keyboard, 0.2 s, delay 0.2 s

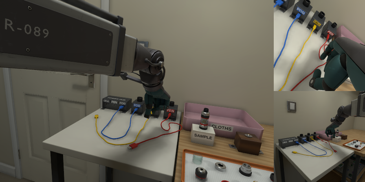R 67 220 558, -2 100 -4, 46 4 89, 12, tips 17 26 104, 17 70 105, 7 36 86, -9 31 78, -18 32 69. Base. Camera 302, 1 22 98, 100 -6 0

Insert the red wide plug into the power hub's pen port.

> a12 f3 s15 q14 x1 little 1 0 1
